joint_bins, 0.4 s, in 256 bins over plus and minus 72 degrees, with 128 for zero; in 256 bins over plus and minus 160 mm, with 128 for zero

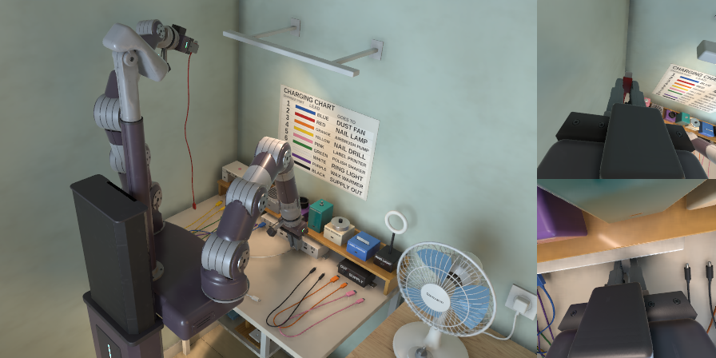R joints -17 44 12 99 -24 11 41, 506 -71 32, 26 0 -97, -1 -100 0, 15. L joints 28 -13 -16 93 12 52 -19, 378 319 675, 87 28 -42, 26 -96 -10, 15. Torso joints 664. Base. Camera -642 -956 1154, 64 57 -51, 69 -73 4

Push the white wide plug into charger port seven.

128 128 128 128 129 128 127 81 128 128 128 128 128 128 128 0 128 128 128 128
